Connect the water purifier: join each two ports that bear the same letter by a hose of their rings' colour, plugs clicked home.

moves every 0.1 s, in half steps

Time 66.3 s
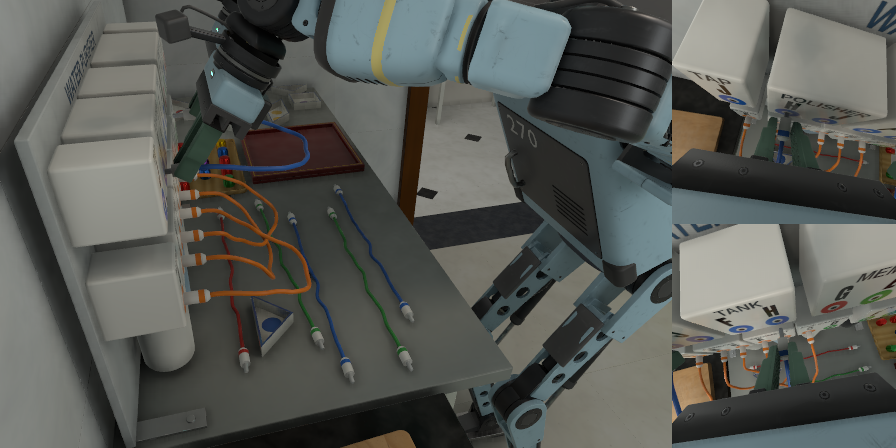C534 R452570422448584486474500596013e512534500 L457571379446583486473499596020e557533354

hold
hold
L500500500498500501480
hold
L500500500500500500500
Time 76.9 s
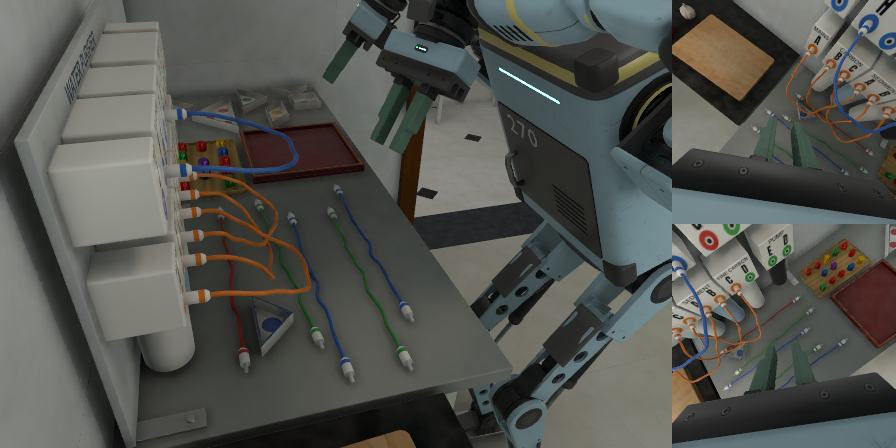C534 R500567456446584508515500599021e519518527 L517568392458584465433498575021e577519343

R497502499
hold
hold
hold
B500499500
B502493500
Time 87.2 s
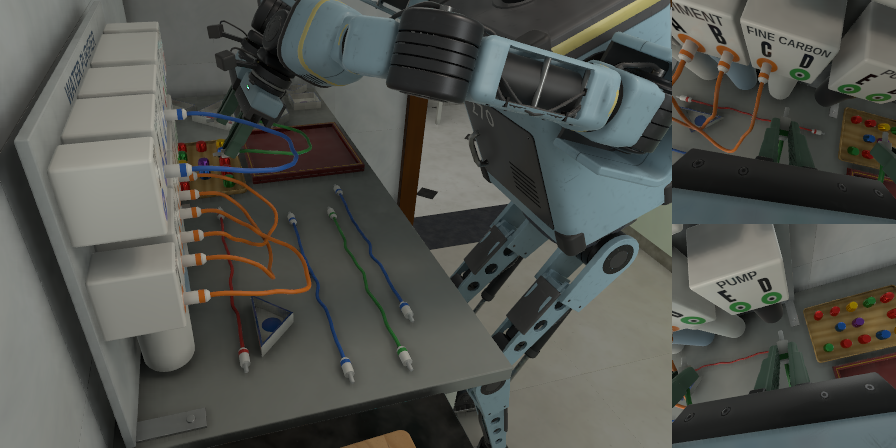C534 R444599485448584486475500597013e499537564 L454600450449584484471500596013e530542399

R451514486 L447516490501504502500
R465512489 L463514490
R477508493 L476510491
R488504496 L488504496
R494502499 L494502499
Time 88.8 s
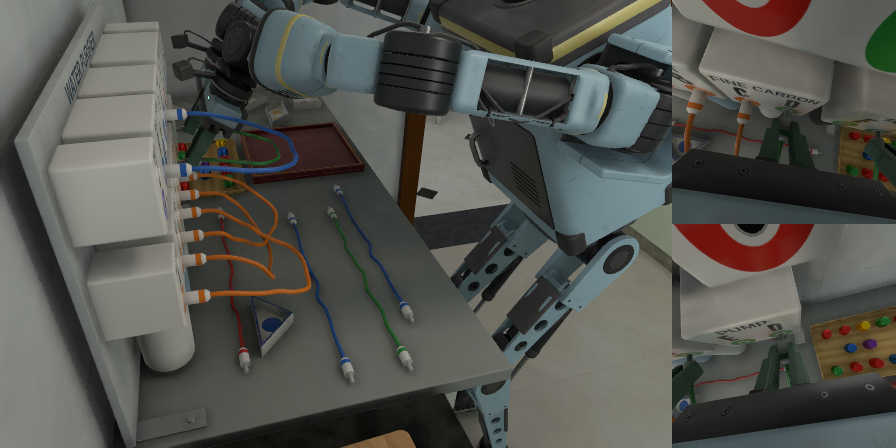C534 R431602481448584486474500596013e495542555 L440603448448584486473500596013e527549406

R470506497 L474506488
R466508498 L471508487
R461508498499500503500 L466510483499500503500
R454512498 L460512480
R448514497499502506500 L459512479498500504500
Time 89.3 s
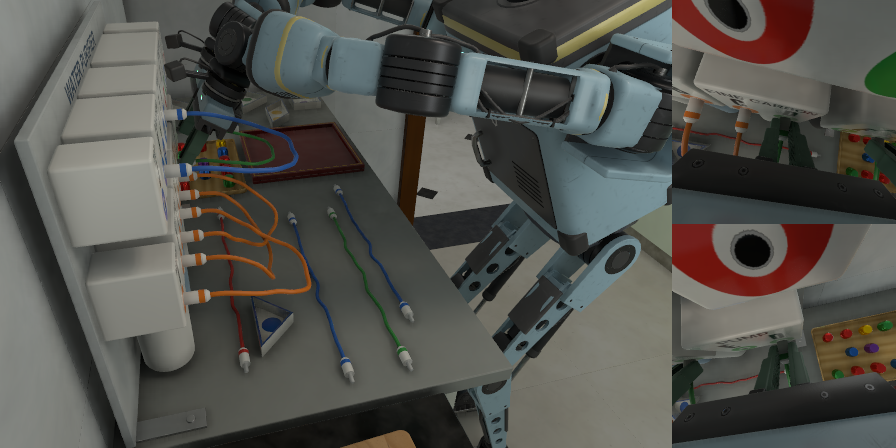C534 R428602481449585485473500596013e494544553 L437603447449585486474500597013e526551408

R452514499 L457514477
L459514479
R467510499 L469510484
R482506502 L483508492499498506500
R494504501e504486507 L495504496
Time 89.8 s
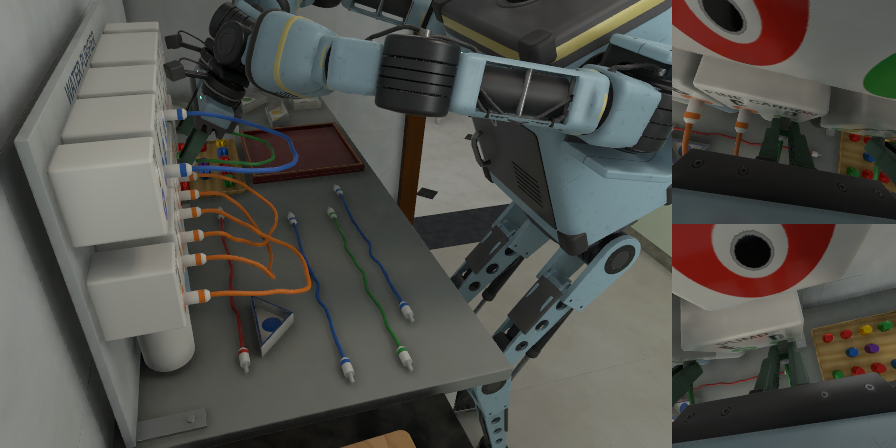C534 R428602481448584485473500596013e494543554 L437603447449585486474500597013e526550408

R504502502501502502500 L503502501499498503500
R506500501 L504502500
hold
R506500501500500500500
hold
R503498501500500500500 L503498501500500500500 B500500500
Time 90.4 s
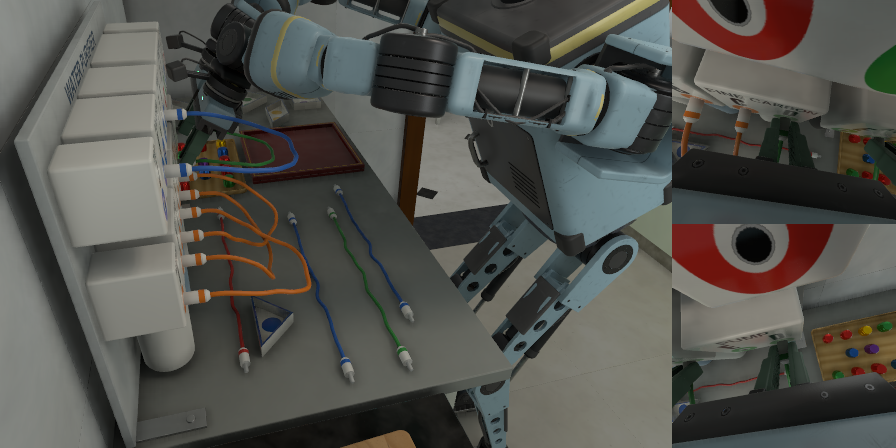C534 R428603481447584485473500596013e495542555 L437603447447584486474500597013e526549406

R503498501
hold
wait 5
R500500500500500500510 L500500500500500500510
R500500500500500500508 L500500500500500500508
hold
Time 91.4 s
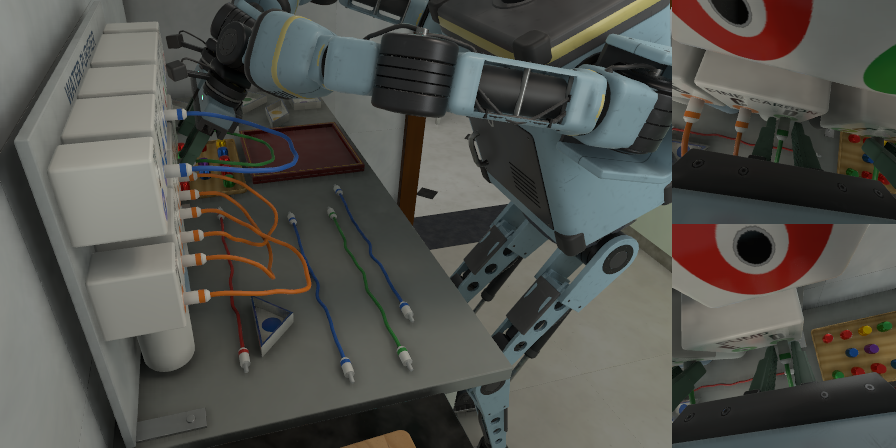C534 R428602481447584485473500596021e495542554 L437603447447584486474500597021e526549406

R500500500 L500500500
hold
R514486503 L513486502
R530466507 L529466505500498500500
R553460514500506500500 L555460501500492500500
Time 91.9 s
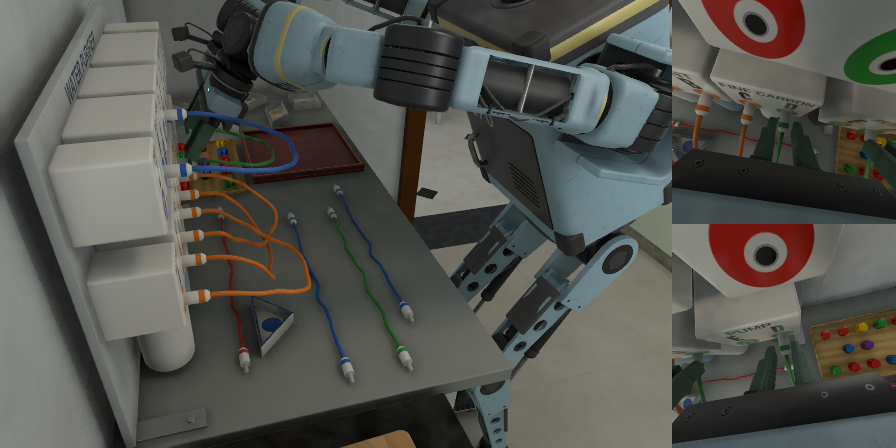C534 R433598482447584486474500597021e496540556 L441599448448584485473500596021e527546404

R575472519500514500500 L584474491500486500500
R588490521500522500500 L600490478500480500500
R592504519500524500500e516474518 L605504472500476500500
R593512520501526497500e512476509 L607512471499474498500
R593512520501526497500e509480504 L607514471501474497500
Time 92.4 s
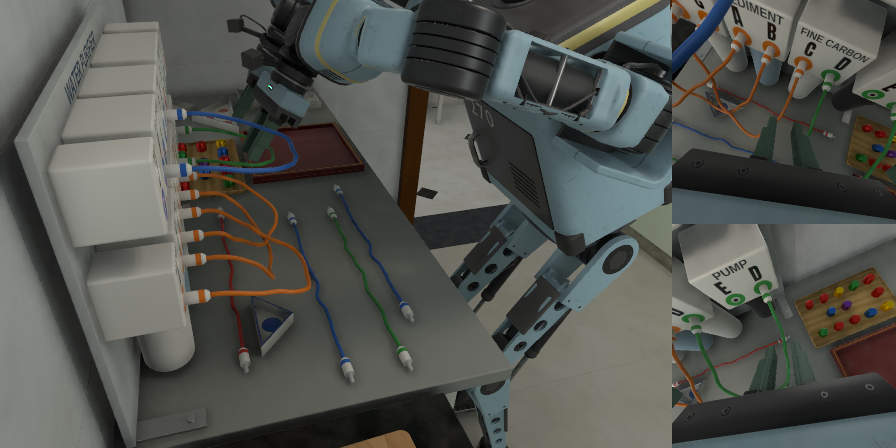C534 R457596487446584497494500600021e500532563 L469597442451584475454500589021e534537391

R592514519500526500500e507482496 L606514470502472499500
R592518519500526500500e504486488 L607518467499472498500
R582520515502530499500e499488475 L597520459499470498500
R570528511501534497500e493492462 L588528448501464497500
R553536502499536498500 L573536439502462499500
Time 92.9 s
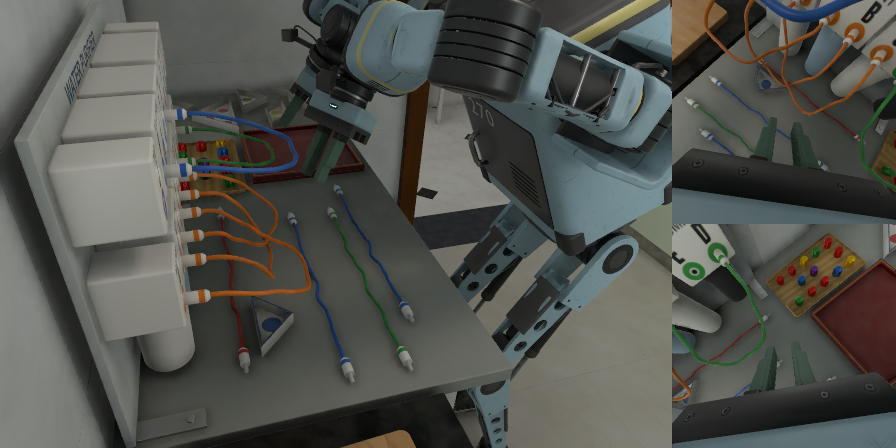C534 R479602492447584512522500598021e501529558 L495603431461584463431500572021e539534382

R537538498500536500500 L554540436500462500500
R525540494502538499500 L541542433499462498500
R517542489499538498500 L533542432499462498500
R512542485499536498500 L529542433500462500500
R512542485500536500500 L528542435500462500500e515520467
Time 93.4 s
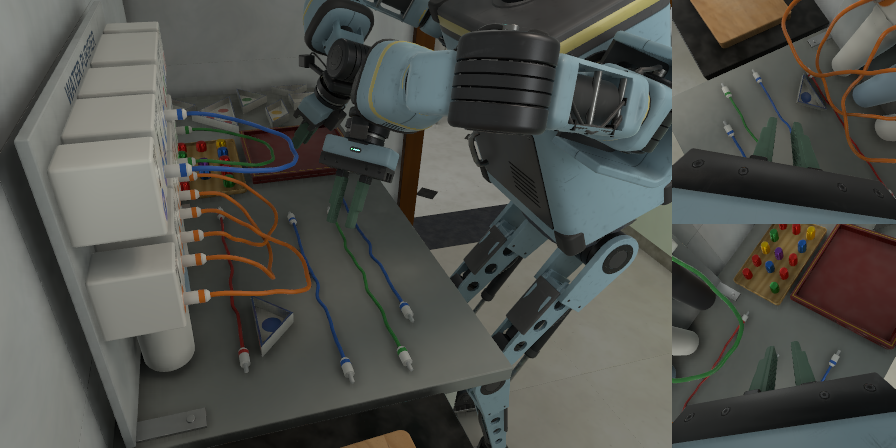C534 R484613489454584529554500584021e496534543 L506614413476584451410500543021e543540372

R516542483500536500500 L528542438502462499500e516520469
R517544482500536500500 L529542440502464499500
R517544482500536500500 L530542442500464500500
R521544480500536500500 L532544442500462500500
R525544480500536500500 L535546446500462500500
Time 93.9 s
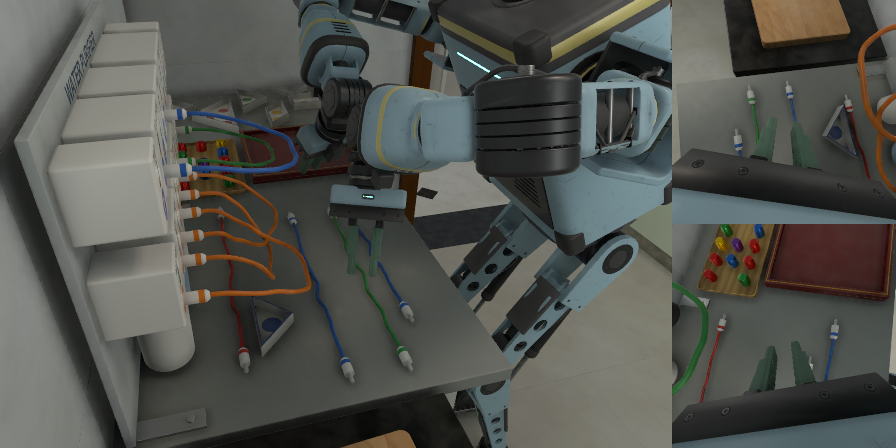C534 R489625484467584543580500561021e494543529 L514626397495584446400500509021e548547363

R528546478499536498500e499536453 L538546451500464500500
R534548479499534498500 L540548459500466500500
R537548480500532500500 L542546465500468500500
R537542484500526500500 L540542473500472500500
R534536486498520501500 L537536480500478500500e514516484
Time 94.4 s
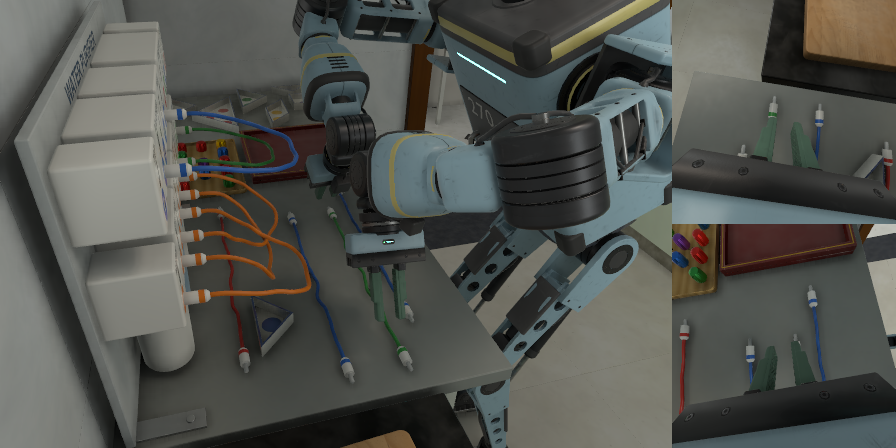C534 R499637479481584551594500535021e494553518 L525638387511584447402500480021e553556356

R527528490498516501500 L528528488500484500500
R519520493500510500500 L519518493500490500500
R510510496499506498500 L511510495500494500500
R506506499499504498500 L505506497
L502504499
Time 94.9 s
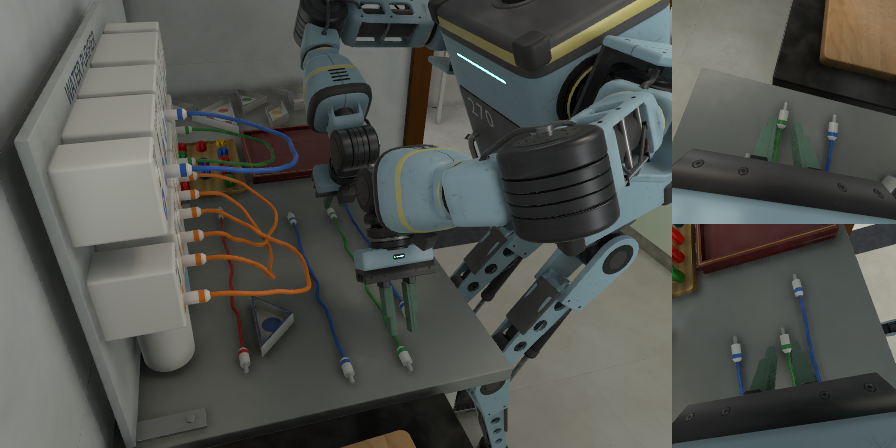C534 R503641478485584552596500528021e494558515 L529642385515584448404500473021e555558355

hold
hold
R498504501 L501500497
R497522511 L504510488
R496540524501500502500 L506522480
R495540519 L505532481499500498500
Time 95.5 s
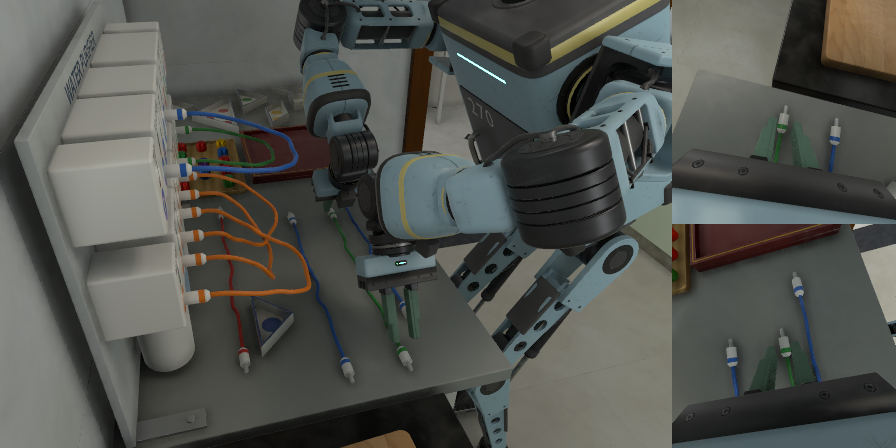C534 R502645480485584552596500528021e494560516 L530644383515584448404500473021e556560353

R498530508 L504532488
R498520501 L501526494
R500512500 L501518497
L500512500
L500508500
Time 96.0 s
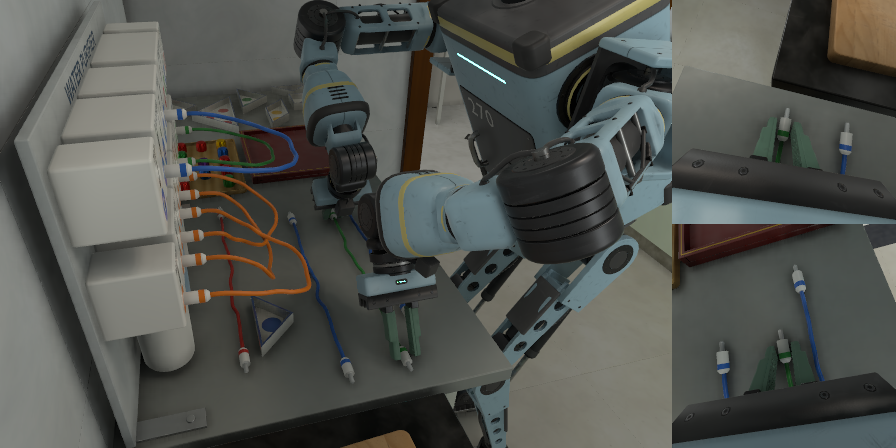C534 R502650481485584553596500528021e494563516 L531650381515584447404500473021e556563353

hold
hold
R501502502500500500479 L500500500500500500479
hold
hold
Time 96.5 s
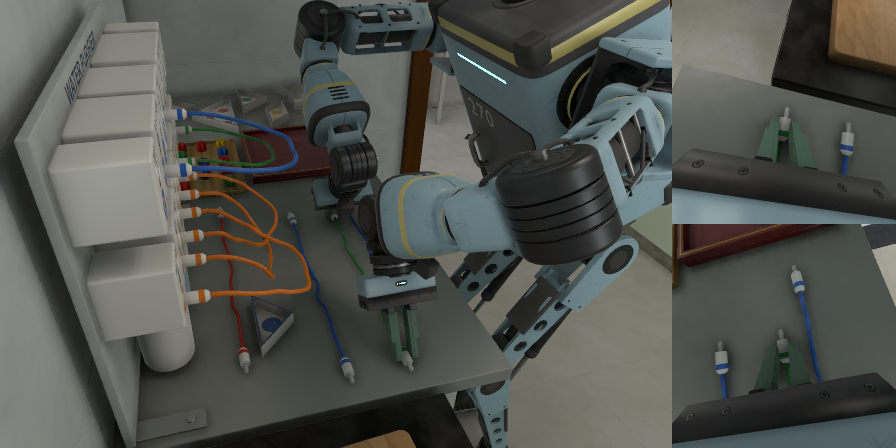C534 R502650482485584553596500528013e494563516 L531651381515584447404500473014e556563353

hold
R497498499 L500496500
R497484499 L500482500
R498470501 L500470500
R501476502 L500476500
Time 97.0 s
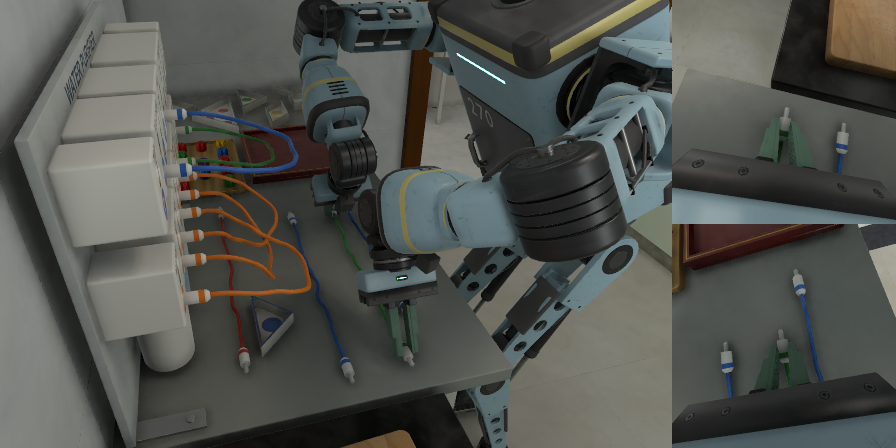C534 R502647481485584552596500528013e494561517 L530647381515584447404500473013e557562353

hold
hold
R499500498
hold
hold
hold
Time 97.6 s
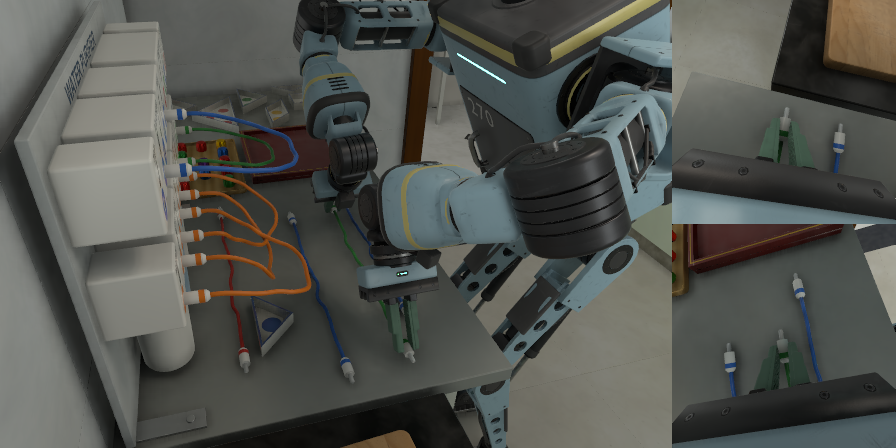C534 R502646481485584553596500528013e494560517 L531646381515584447404500473013e557561353

R491484505498494501500 L493476507501508502500
R481466512498486504500 L481452514499516503500e498464504
R467452516497476507500e500446526 L464434525500524504500
R456448516496468509500e502442529 L450426533499532506500
R456444513495464510500 L448420542499536506500
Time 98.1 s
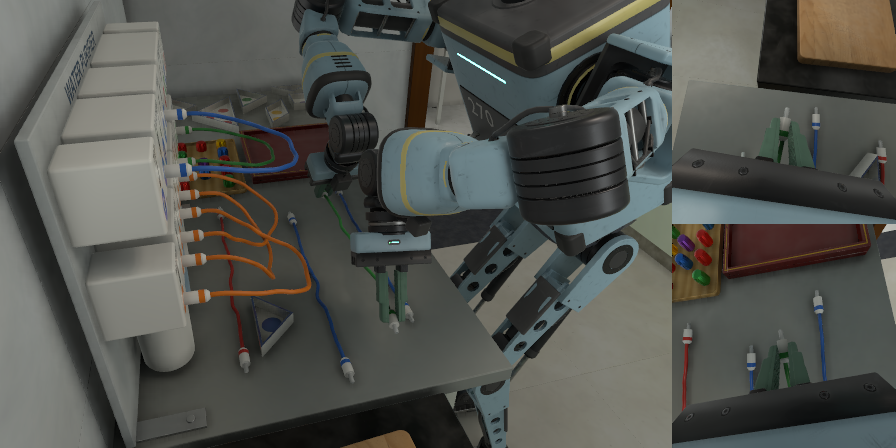C534 R495637484472584547590506543013e493550522 L523633386503584446401497490013e555552355

R465446512495464510500 L455418549499536506500
R472442508495464510500 L459416556500536507500
R480440505495466510500 L464416560501536506500
R483440503492466510500 L466416563501536506500
R484440501491464508500 L468416567501536506500e495448529
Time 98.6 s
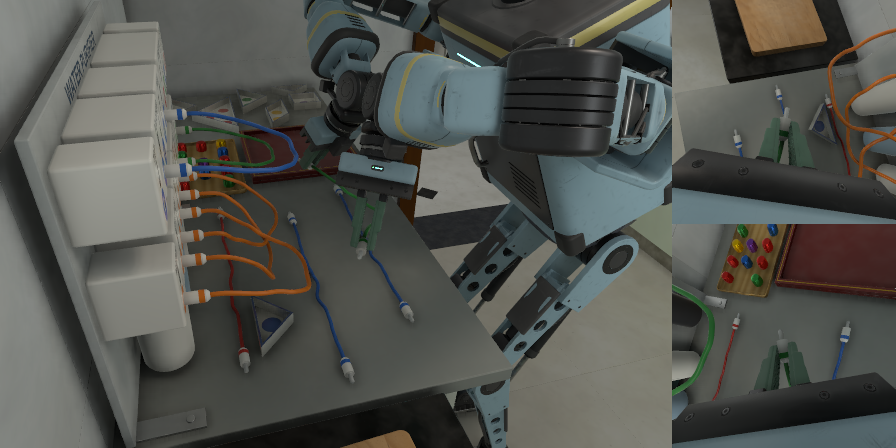C534 R488621486451583528570517570013e495537535 L512610401480584449403491524013e552540362

R486442500493464507500 L468418569501534506500e494450532
R488442500493466507500 L468418569501534506500e496454531
R490442499490466506500 L469418571503536505500e499458529
R491442496490466506500 L472418572503536505500e501460528
R491444496491466505500 L473420573503534505500e499464529
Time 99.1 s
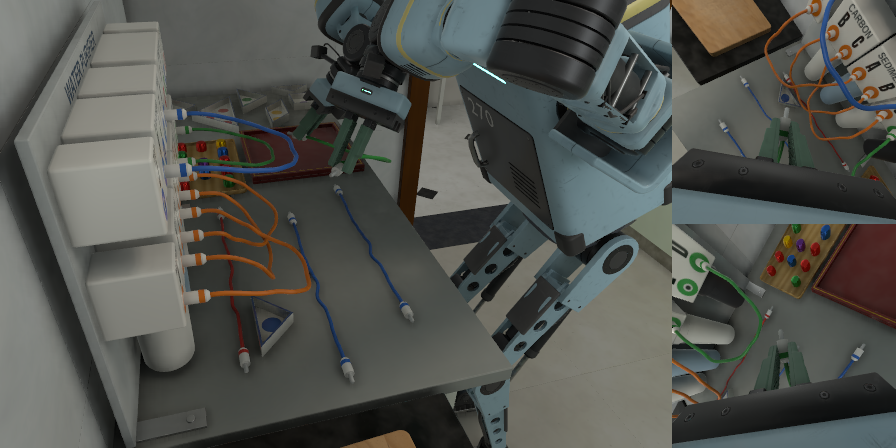C534 R485605486441581503542527587013e500528552 L503588420460583461417486554013e551527370

R489444493490466504500 L468422574503534505500e497468530
R480454491488464503500 L456430574505536504500e493478530
R468466487488464503500 L444440572506536506500
R451480481489466502500 L427454569506536506500
R436492476489466502500e503528543 L413468561505534504500
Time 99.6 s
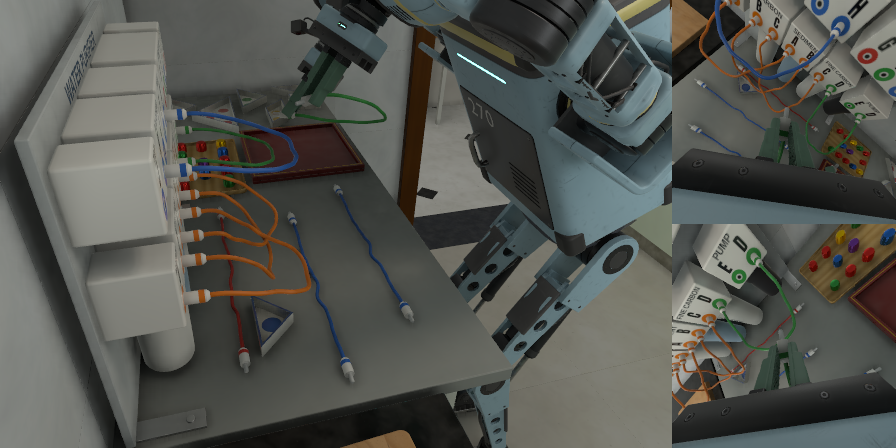C534 R478594482443578475511537592013e504529570 L489570440446582481440479578013e548522379

R425504474488466500500e498532532 L403484553505532504500
R420514474490468499500e493534519 L400492550505532504500
R418518473490470499500e488536507 L397496550505532504500
R419516472490470499500e485536498 L399496546505530504500
R423518475493476500500e482530486 L405502533504524502500
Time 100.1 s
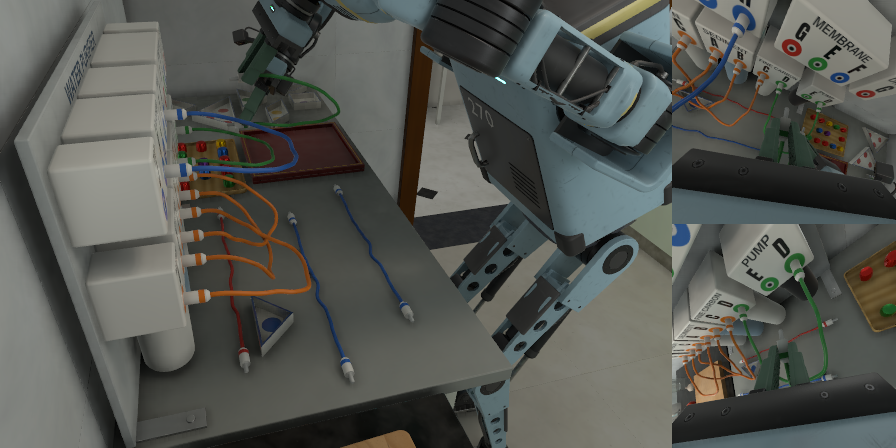C534 R456597475454575452484546587013e502538573 L462567454442581501466475591013e538529389

R427520477493482500500e480526475 L414506520504518502500
R438520480e482518471 L429512504504510502500
R450518484 L445516492
R465512489 L463514490
R475508494 L475510494500500500500
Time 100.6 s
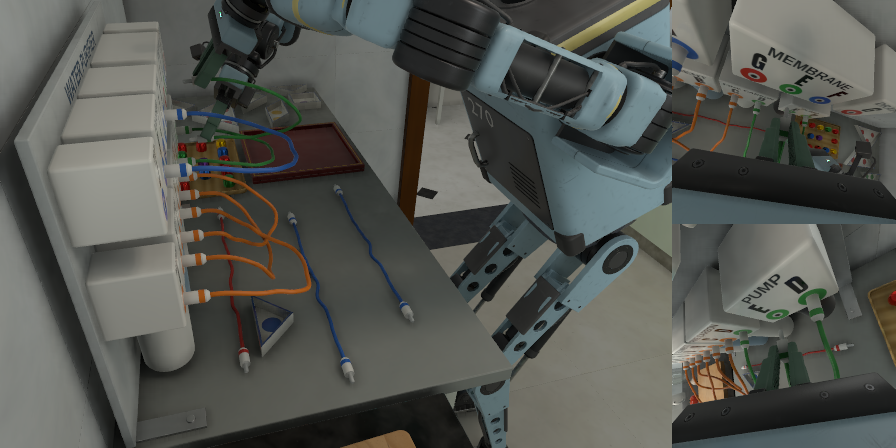C534 R441602470458573446477549584013e497543567 L445570455441581508474472593013e532536397

R486504497 L486506497
L493502497
R497500499
R500500500 L500500500
R500500500500498500500
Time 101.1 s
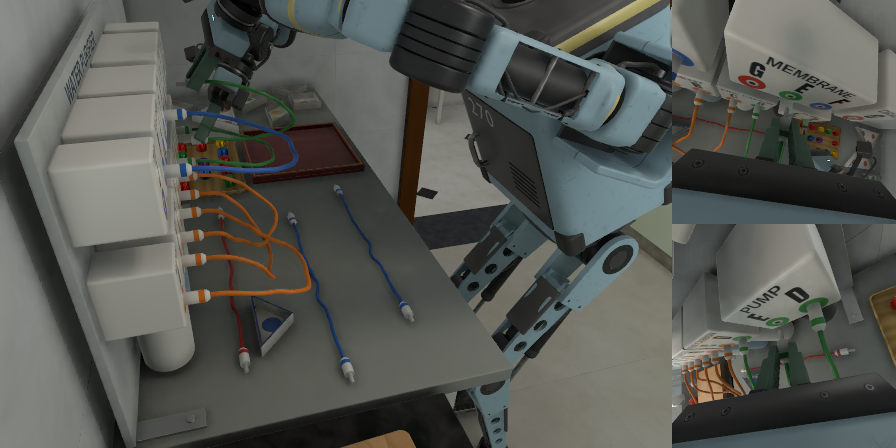C534 R439603469458573446477549584013e497544565 L443571454442581508474472593013e532537398

hold
hold
hold
R494500499501502502500 L489500497
R488500496499504503500 L481500495499500503500
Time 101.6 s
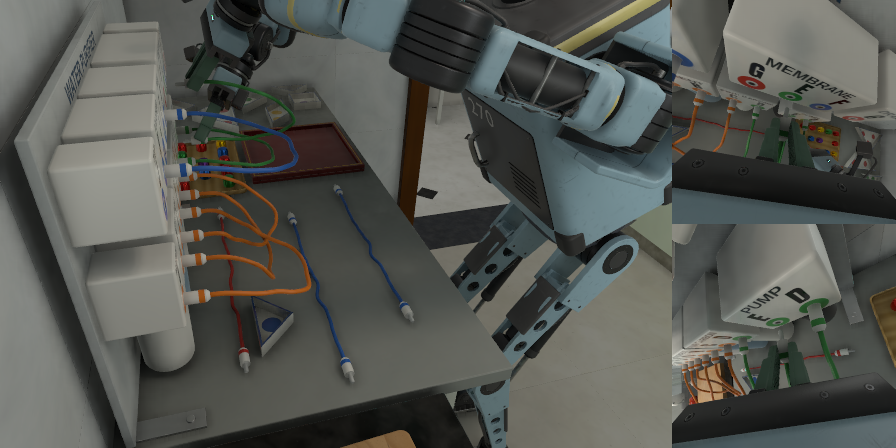C534 R438602469458573446477549584013e497544565 L442571454442581508474472593013e531537399

R484500493499502503500 L478500495
R482500494 L480500494
R481500495 L481500495
R481502495 L481500495
R477502498 L479502492
